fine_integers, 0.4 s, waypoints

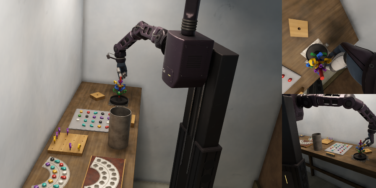R 155 -604 988, 5 73 -68, -26 -65 -71, 6, tips 13 26 104, 13 52 106, 5 37 62, -8 34 55, -18 33 49. Base. Camera 683 1199 1740, -32 -86 -41, -95 31 10
15524,-60395,98849,-23021,3359,718,588,1251,2607,10438,1277,5231,10566,535,3680,6218,-792,3437,5511,-1824,3310,4927,0,0,0

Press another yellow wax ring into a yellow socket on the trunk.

18018,-62101,102101,-23739,2463,1879,670,1236,2537,10459,1239,5282,10511,528,3692,6196,-791,3337,5510,-1817,3311,4967,-22,-14,0
